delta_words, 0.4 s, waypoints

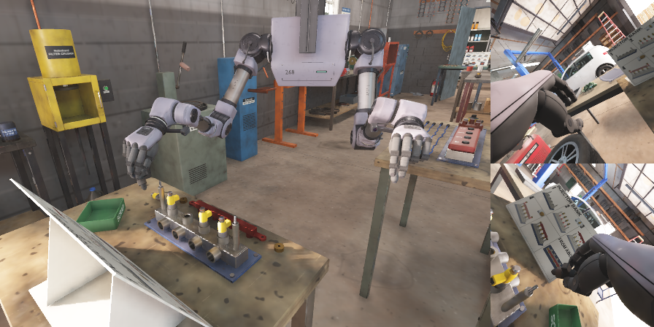R -305 319 715, -27 91 -31, -15 -35 -92, 14, tips 15 31 124, 22 61 125, 5 59 125, -12 42 56, -28 40 51. L 329 270 569, -28 79 -55, 36 62 70, 36, tips 15 -22 124, 23 -72 125, 5 -72 125, -11 -40 66, -27 -37 59. Base. Camera 495, -1 38 92, 100 3 0

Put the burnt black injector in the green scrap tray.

R left 53 down 3 away 17 tipnear 3 cw 20 tipright 15 close 14t502520492i499489496m500489495r500500500l500500500 L right 0 close 1t500500500i500500500m500500500r500500499l500500500 B500500500
